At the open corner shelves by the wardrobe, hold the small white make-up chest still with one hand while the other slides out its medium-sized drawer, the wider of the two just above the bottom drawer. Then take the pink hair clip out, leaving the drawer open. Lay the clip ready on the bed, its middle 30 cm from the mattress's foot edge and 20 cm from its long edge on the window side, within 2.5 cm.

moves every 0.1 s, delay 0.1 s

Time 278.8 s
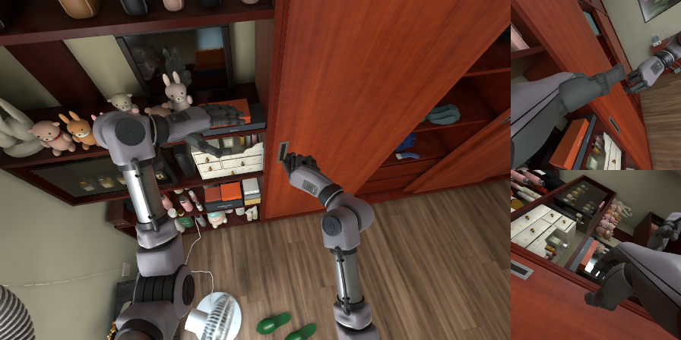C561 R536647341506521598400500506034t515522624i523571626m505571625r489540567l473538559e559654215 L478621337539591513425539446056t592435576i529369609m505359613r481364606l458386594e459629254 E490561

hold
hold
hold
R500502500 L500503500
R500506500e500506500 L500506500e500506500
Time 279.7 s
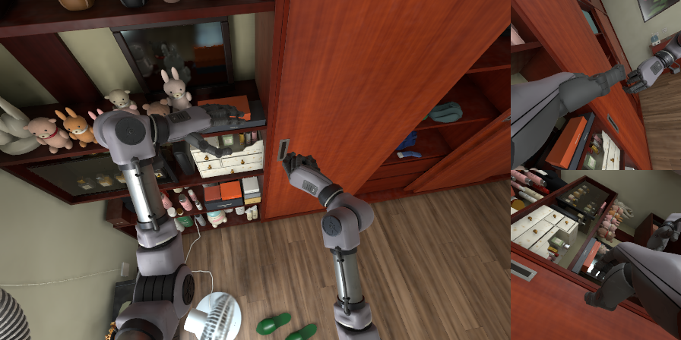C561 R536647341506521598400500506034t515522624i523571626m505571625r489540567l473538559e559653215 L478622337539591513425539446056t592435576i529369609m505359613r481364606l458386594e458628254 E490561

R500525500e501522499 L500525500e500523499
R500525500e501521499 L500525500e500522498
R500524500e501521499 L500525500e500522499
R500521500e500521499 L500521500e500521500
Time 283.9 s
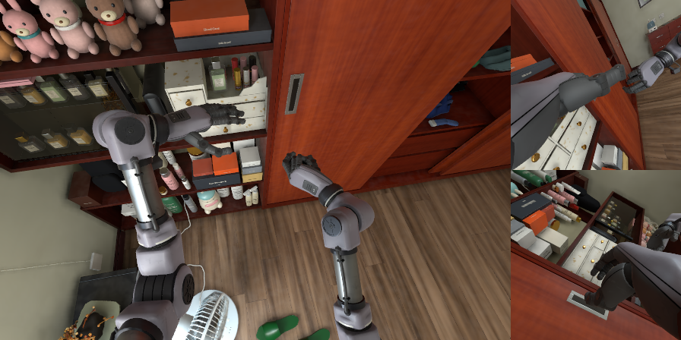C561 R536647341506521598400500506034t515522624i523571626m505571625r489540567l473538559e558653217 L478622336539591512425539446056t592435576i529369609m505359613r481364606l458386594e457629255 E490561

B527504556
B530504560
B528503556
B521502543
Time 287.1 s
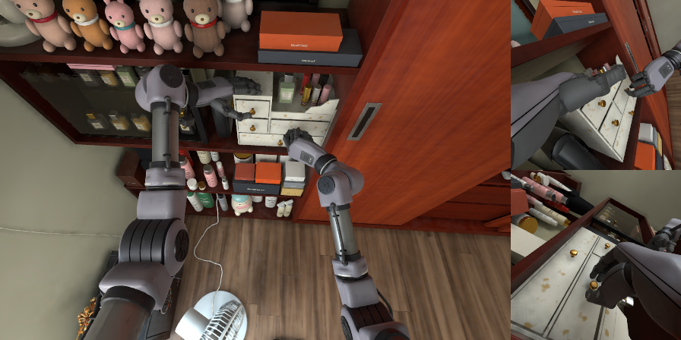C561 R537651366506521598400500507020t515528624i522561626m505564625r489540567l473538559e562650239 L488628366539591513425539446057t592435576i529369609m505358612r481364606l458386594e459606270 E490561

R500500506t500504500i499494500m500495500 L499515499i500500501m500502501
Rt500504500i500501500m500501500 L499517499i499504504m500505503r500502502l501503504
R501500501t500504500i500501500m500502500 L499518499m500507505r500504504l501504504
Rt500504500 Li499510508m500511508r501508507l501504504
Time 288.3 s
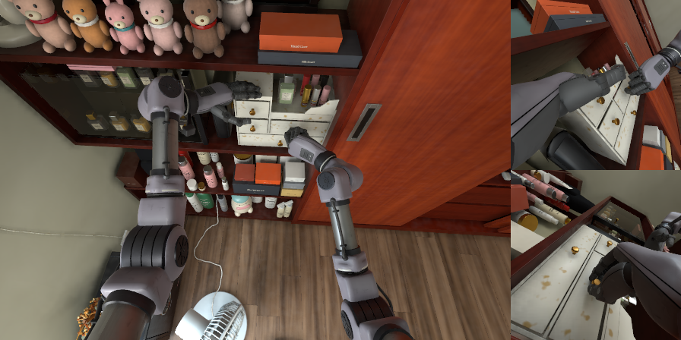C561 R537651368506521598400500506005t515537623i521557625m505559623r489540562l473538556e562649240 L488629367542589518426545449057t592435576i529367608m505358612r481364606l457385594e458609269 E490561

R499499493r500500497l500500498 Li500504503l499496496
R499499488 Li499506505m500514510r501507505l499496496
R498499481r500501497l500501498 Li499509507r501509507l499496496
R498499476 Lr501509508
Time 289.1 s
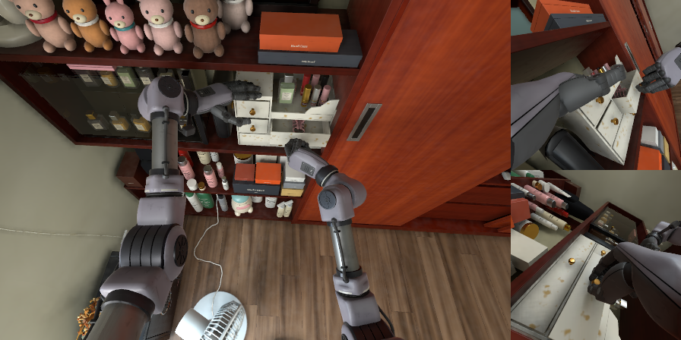C561 R536651354506521598400500506006t515537623i521557625m505559624r488542557l472539551e561653227 L488630366543589517427545449058t592435576i529368609m505357611r481363606l457384592e458609269 E490561

R498500474t504533482r500501499l500501499 Li499504503m500515510r501511508
R498500473 Li500499500m500515510r501507505
R499499473 Li501494495r500502501
R499499474
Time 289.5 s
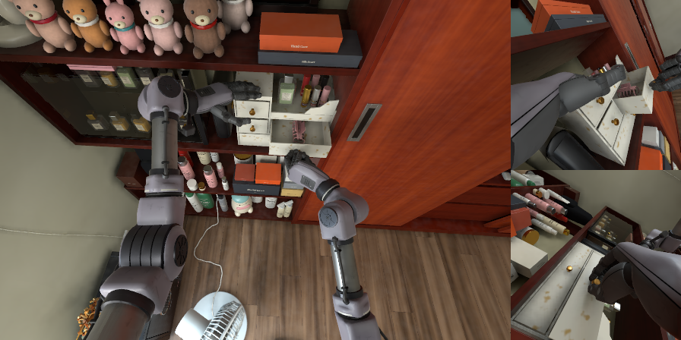C561 R536651344506521598400500506006t515538623i521557625m505559624r488543556l472540550e559654217 L488630367542589518427545449059t592435576i529366607m505357611r481363605l457384593e458609269 E490561

R499499478 Li500496496m500515510r500503502
R500499484 Li500502502
R500499491 Li499505504m500515510r501506505
Li499505505r501509507l501503503
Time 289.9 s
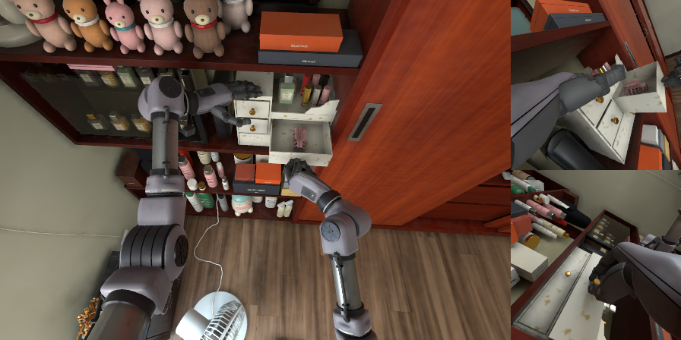C561 R535651338506521598400500506006t515538623i521557625m505559624r488543556l472540550e558654211 L488630366542589518426545449060t592435576i529365606m505355610r481362604l457383592e458609269 E490561

Li499506505r501511509
Li499509507r501513510
Rt503526488i499485494m500489495 Li499511509
Rt501509497i500495498m500496499 Li498513509r501514510
Rt500499500i500501500m500500501 Li498513509m500512509
Rm500501500 Li499511508
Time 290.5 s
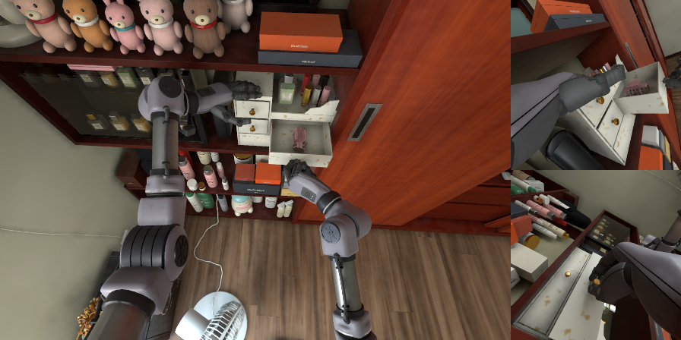C561 R535651338506521598400500506007t515537623i521559625m505559624r488543556l472540550e558654211 L488629367542589518427545449057t592435576i529368609m505358611r481364606l457385593e458609269 E490561

R501500498 Li499512508
Rt500500499i500500499m500501500 Li499511508r501512509
Rt499498500i500502500m500503500 Li499509506m500512509r501511508
Rt499492500i501506499m500508500r500499503l500499503 Li499507505
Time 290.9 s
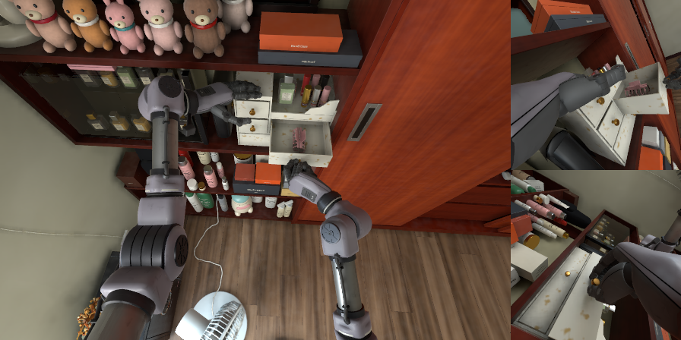C561 R535651338506521598400500507011t515535623i522561625m505561624r488543556l472540550e558654211 L488629367542589518427545449057t592435576i529368609m505358612r481365607l457385593e458609269 E490561

Rt500488501i501511500m500514501r500498506l500499504 Li499504503m500513509r501510508
Rt500487501i501514499m500518501r500497506l500499504 Li499506504m500514509
Rt500488501i501512500m500520501r500499506l500499505 Lm500513509r501510507
Rt500489500i501509500m500521500r500500504l500499504 Li499507505r501508506
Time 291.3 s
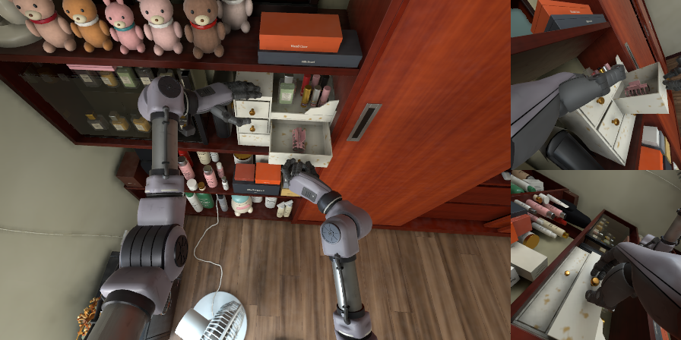C561 R536650338506521598400500507038t515522624i523574625m505576624r489540562l473539555e558654211 L488630367542589518427545449057t592435576i529368608m505357612r481364606l457385593e458609269 E490561

Rt500489500i501508501m500520499r500500503l500499504 Li499508506r501507505
Rt500491500i501507501m500516499 Li499509507m500513509r501507505
Rr500500501 Lr501507505
Ri500502500m500503501 Li499510508
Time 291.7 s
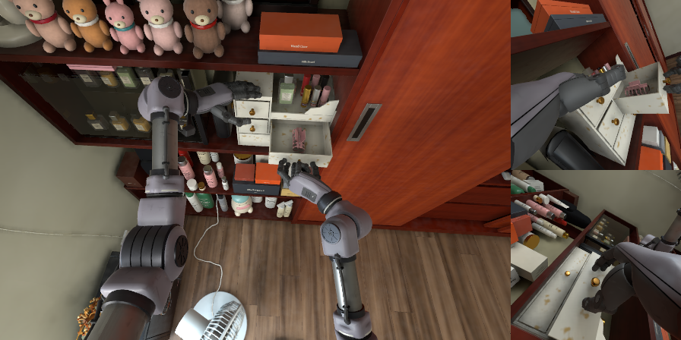C561 R536650338506521598400500506067t515510624i524585626m505599623r489540566l473538559e558654211 L488630367542589518427545449058t592435576i529368609m505357612r481364606l457385593e458609269 E490561

Rm500493502 Li499511508
Rm500489502 Li499508506
R500500498m500488501 Li500502502m500512508r501508506
R500496498498500500500m500490501 Li500497498
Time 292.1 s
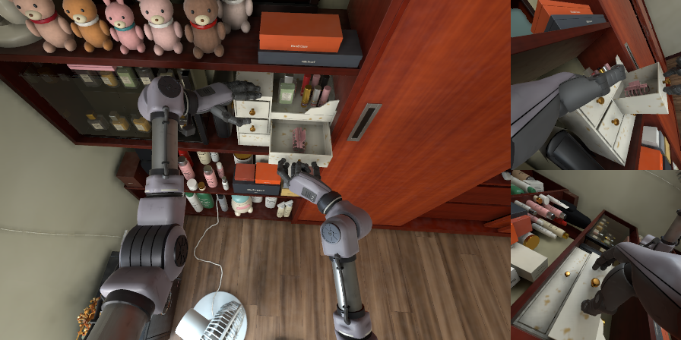C561 R535651338506521598400500506067t515508624i524586626m505594625r489540566l473538559e558654211 L488629367543589518427545449057t592435576i529368609m505357612r481364606l457385593e458609269 E490561

R500491497495500500500m500492500 Li501494495
R499481494491500501500 Li501495495m500513509r501509507
R499474493488500501500m500499500 Li501495495m500515510r501509508
R500473496486500501500m500502500 Li500503503r501509508
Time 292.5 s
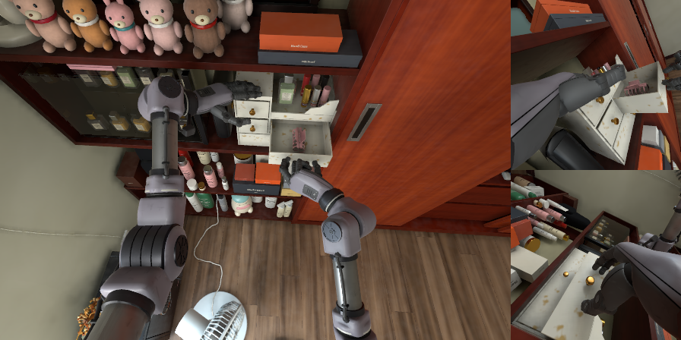C561 R535645336506530595400500506062t515508624i524586626m505585625r489540566l473538559e555653215 L488630367542589518426545449061t592435576i530363604m505356611r481363605l457384592e458609269 E490561

R501477502484500501500m500501500 Li499506506r501510508
R501485511482501501500 Lr501512509
R502492519480501501500 Li500504503
R502497524480500501500 Li500502502m500515510r501511508
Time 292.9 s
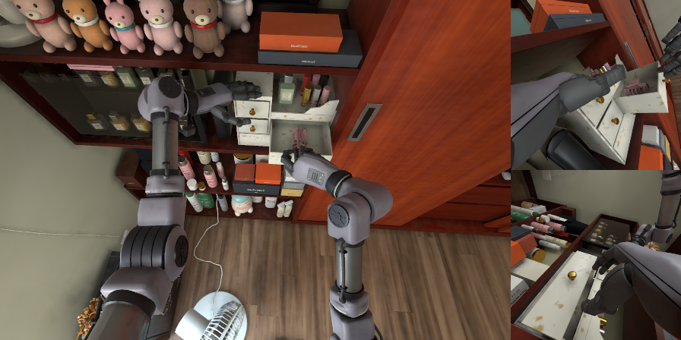C561 R535637339506551586400500506063t515508624i524586626m505586625r489540566l473538559e555651233 L488630367542589518426545449059t592435576i529366607m505357611r481363606l457384593e458609269 E490561

R503498525480500501500 Li500503502m500515510r501510507
R503498525479500502500 Li499505504m500515510r501509507
R503498524480500502500 Lr501510507
R503499521483500501500 Li499508506
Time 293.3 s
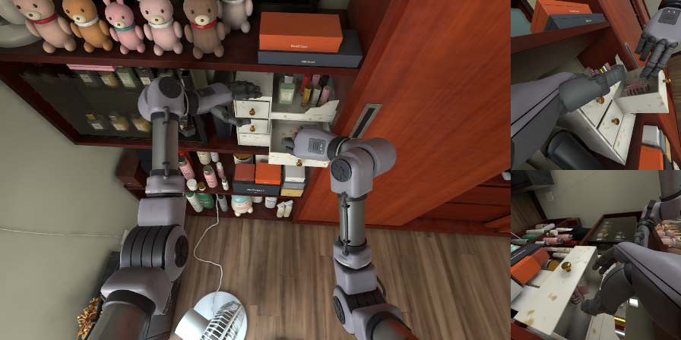C561 R537637350504575567400500506063t515508624i524586626m505586625r489540566l473538559e560643255 L488630367542589518426545449058t592435576i529367607m505357611r481363606l457384593e458609268 E490561

R501499517485500501500 Li499510508r501511508
R501500511489500501500 Li499512509m500515510
R501500507494500500500
R500501501497500500500 Li499507505r501510508
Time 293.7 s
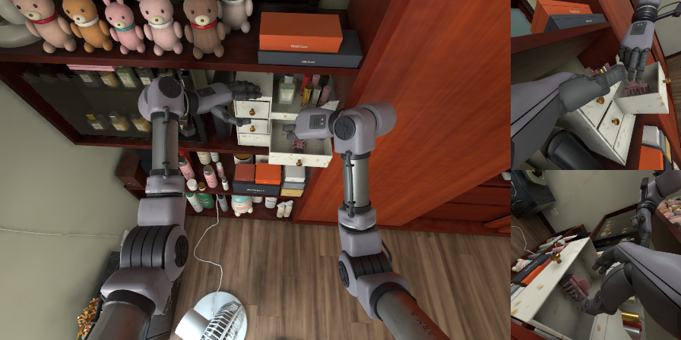C561 R538637356503586551400500507063t515508624i524586626m505586625r489540566l473538559e561636265 L488629367542589518427545449057t592435576i529368609m505358612r481365606l457385594e458609268 E490561

Li500503502m500515510
Li500501500r501509507
Li500502501
Li500504503m500515510
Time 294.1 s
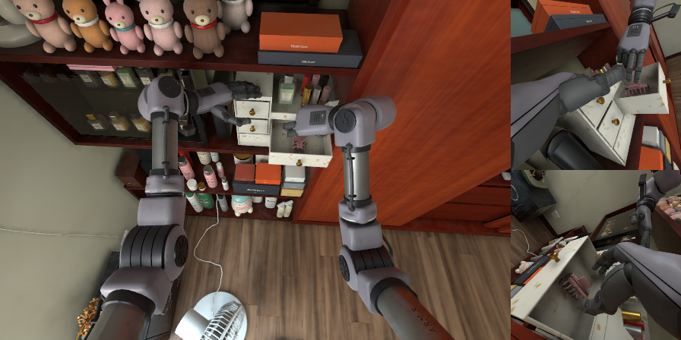C561 R538637357503587550400500507063t515508624i524586626m505586625r489540566l473538559e561635266 L488630367542589518427545449058t592435576i529367608m505357612r481364606l457385593e458609269 E490561

Li499506505
R499502497 Li499507506r501509506
R499503496 Li499506505r501508506
Li499508506
Li499509507
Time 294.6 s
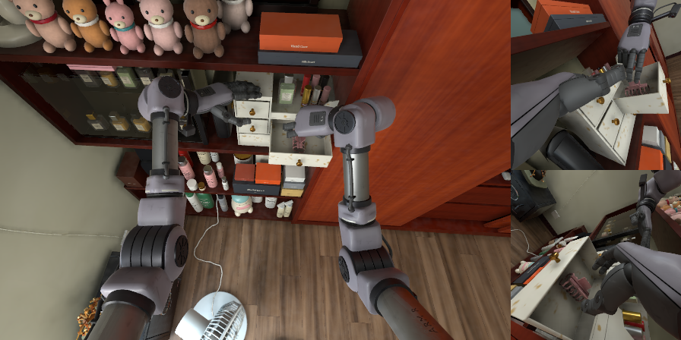C561 R537637356503587550400500507063t515508624i524586626m505586625r489540566l473538559e561636265 L488630367542589518427545449058t592435576i529367608m505357612r481364606l457385593e458609269 E490561

Li499510507r501509506
hold
R500502498t500502500i500499500m500498500 Li499506505r501509506
R500505499t500505500i500496500m500495500 Li499507505m500515510
R500510500m500495500 Li499506505r501508507
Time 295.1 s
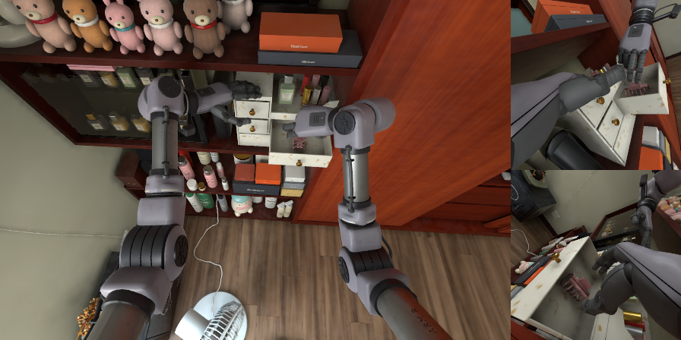C561 R537637356503587550400500507061t515509624i524585626m505585625r489540566l473538559e561636265 L488629367543589518427545449057t592435576i529368609m505358612r481365606l457385593e458609269 E490561

R500515502t500504500i500496500m500495500 Li500504503r501505506
R499518503t500504500i500495500m500495500 Li500503502
R499519503t500504500i500495500m500495500 Li500498499r501506505
R500519503t500504500i500495500m500495500 Li501494495r500504503
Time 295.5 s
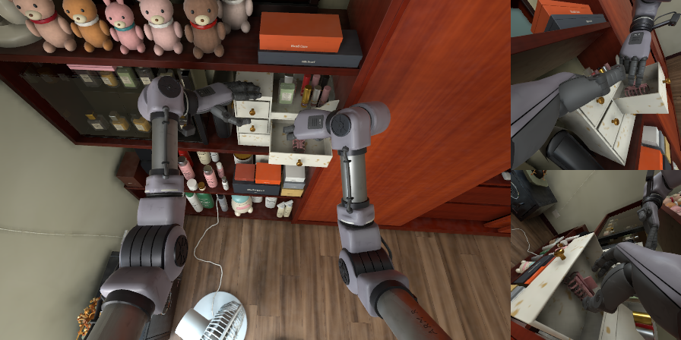C561 R537643358503587550400500507049t515515624i523579626m505578625r489540566l473538559e561637264 L488630367542589518427545449057t592435576i529368609m505357612r481363606l457385593e458609269 E490561

R500519503t500504500i499494500m500495500 Lr500499499
R500518503t500504500i499494500m500495500 Li501495495m500515510r500499498
R500515502t500504500i499494500m500495500 Li500499499m500515510r500498497
R500511501t500504500i500499500m500495500 Li500503503r500498497
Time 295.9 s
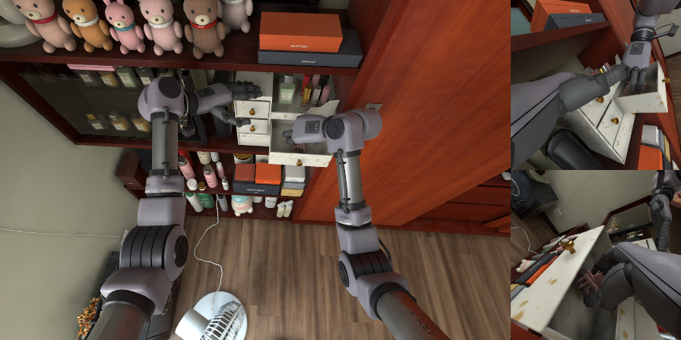C561 R537651360503587550400500507038t515519624i523572626m505572625r489540566l473538559e561637263 L488630366542589518426545449061t592435576i529363604m505355610r481361603l457383592e458609269 E490561

Rt501499500m500495500 Li499504504m500515511r500502501
Rt501502500i500497500m500499500 Li499505504m500515511r501505504
Rt501507499i500495499m500498499r500500499l500500499
Rt501510499i500495499r500500497l500500498 Li499505504r501507507
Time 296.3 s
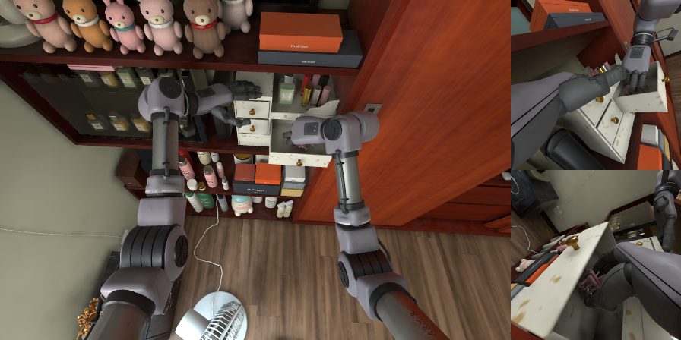C561 R537652361503587550400500507036t514519625i523570626m505569625r489540566l473538559e561637263 L488630366542589518426544449060t592435576i529365606m505355609r481361603l457383591e458609269 E490561

Rl500500497 Lr501505506
Rt501510498i500495499m500497499r500500497
Rt501511498i500494499m500496499r500500497l500500498 Lm500515511r501507507
Rt502512498l500500498 Lr501510509
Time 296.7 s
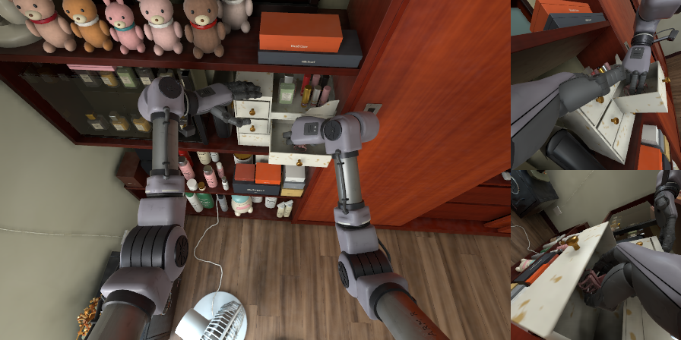C561 R537652361503587550400500507035t514520624i523570625m505569625r489540562l473538556e561637263 L488630366542589518426545449060t592435576i529365606m505355610r481361604l457383592e458609269 E490561

R500502496r500500497l500500498 L500513496r501510508
R500500492 L500508496m500515510r500504503
R500494489r500501497l500501498 L500502495m500515510r500500499
R499484490t501509499l500501498 L500493495i500503503m500515510r500499498
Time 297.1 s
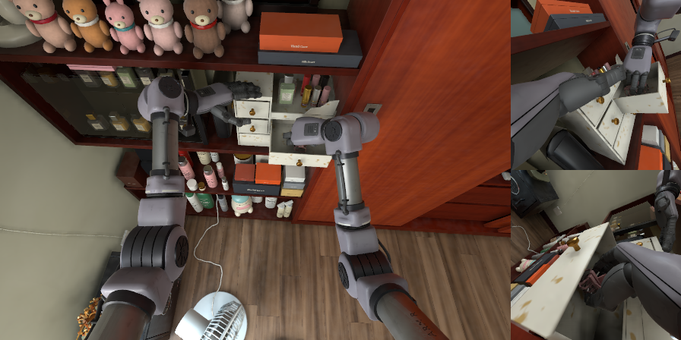C561 R537652359503587550400500507034t515521624i523570626m505569625r489540559l473538554e561638262 L488629366541589517426544448058t592435576i529367608m505357612r481363606l457385593e458609269 E490561

R499473494t500507499i500495499m500497500r500501498l500501498 L499485493i500503502m500515510r500498497
R499465497r500501499 L495482484i500503502r500501500l500501501
R500465494501500500500r500501499l500501499 L490486473m500503502r500502502
R501472481502500500500t501508499r500501499 L487492462m500492495
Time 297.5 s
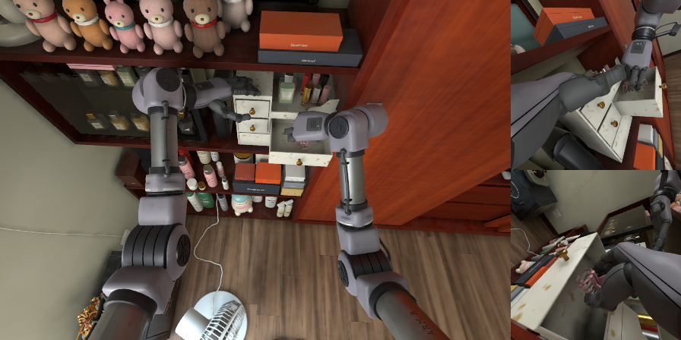C561 R537639357503587550400500507034t514520624i523570626m505569625r488542557l473539552e560636265 L487623361539591514426540446049t592435576i529371611m505372621r481363604l458386595e460612267 E490561

R502480466503500500500 L483497454m500489493
R502491454503500500500t501509499i500494499m500497499 L482501451m500491494
R502498448504500500500t501510498 L481504451
R503504447504499500500t502512497i499493498m500496498l500501499 L482511451m500498498
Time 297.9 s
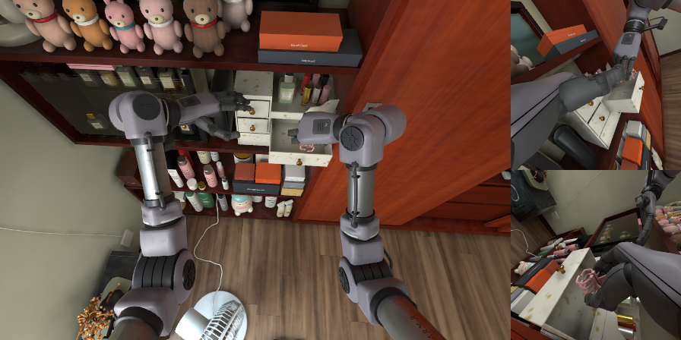C561 R538632342504584554400500507034t514520625i523570626m505569625r488542556l472540552e562643255 L480622343539591514426539446054t592435576i528371611m505360614r481364606l458387595e459627256 E490561

R504511449504498499500 L482518451
R504523454503496499500t501511498 L482523452
R504536461501494500500r500501500 L482525453
R505545467500492500500t501510499 L482526453
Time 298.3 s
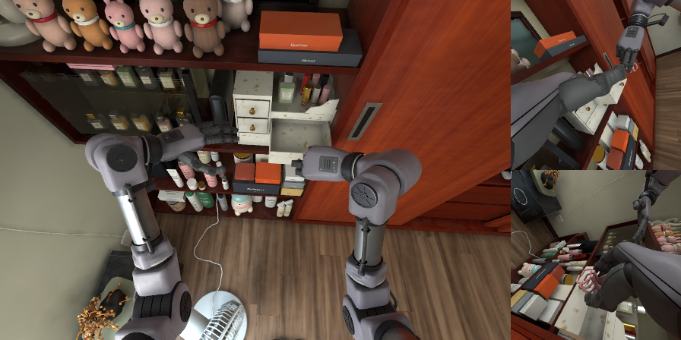C561 R539638322502581559400500503034t514521624i523570625m505569625r488542556l472541551e567651234 L472629323538591513426539446055t592435576i528371611m505359613r481364606l458387595e453641239 E490561

R505548472500492500500t501508499i500495499m500498500 L484525455
R504549474500492500500 L485522460
R504547475500492500500 L487518467
R504542478499492500500 L491513477
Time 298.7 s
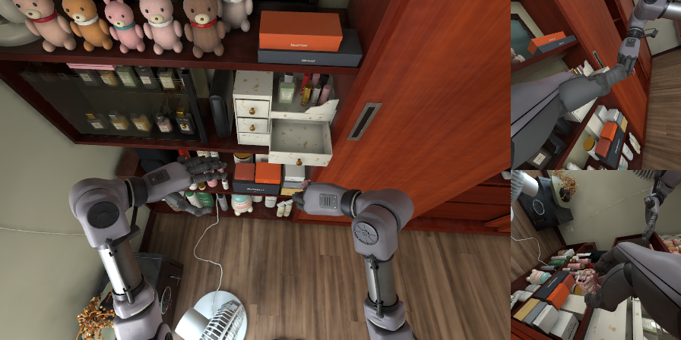C561 R540656312496581559400500492034t514520624i523570625m505569625r488543556l472541551e575652218 L466638307538591513425539446055t592435576i528371611m505359613r481364606l458387595e446648225 E490561

R503533483500494500500 L496508488
R502524489500496500500 L498504496
R501514492
R501506497500499500500
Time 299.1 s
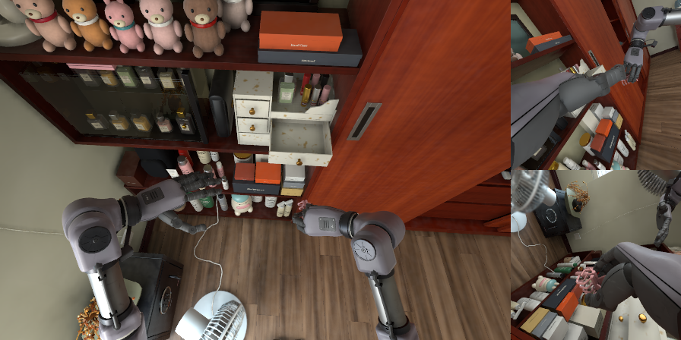C561 R542671303490581558401500483034t514520624i523570625m505569625r488543556l472541551e582651206 L463642300539591513425539446055t592435576i528372611m505359613r481364606l458387595e440650216 E490561

hold
hold
hold
hold
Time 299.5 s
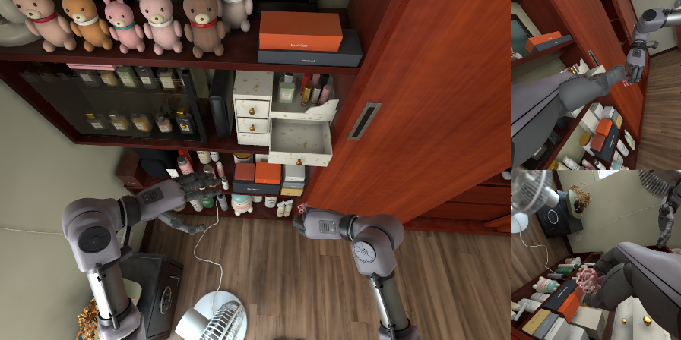C561 R542672303490581558402500483034t514520624i523570625m505569625r488543556l472541551e582651205 L463642300539591513425539446055t592435576i528371611m505359613r481364606l458387595e440650216 E490561

hold
R500499501
R500499502
hold
hold
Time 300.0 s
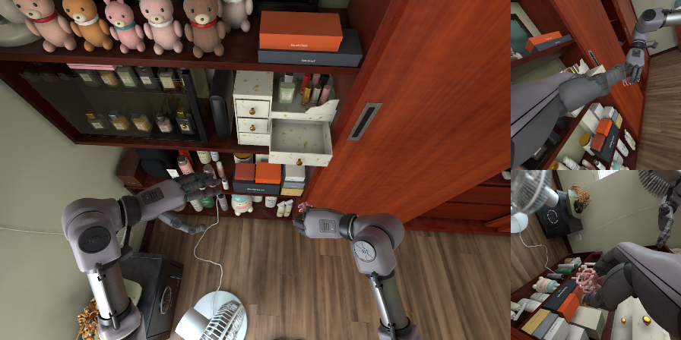C561 R542672303490581558402500483034t514520624i523570625m505569625r488543556l472541551e582651206 L463642300539591513425539446055t592435576i528371611m505359613r481364606l458387595e440650216 E490561

hold
B500500499
B499499496
B498497492
B498495488
B497494483
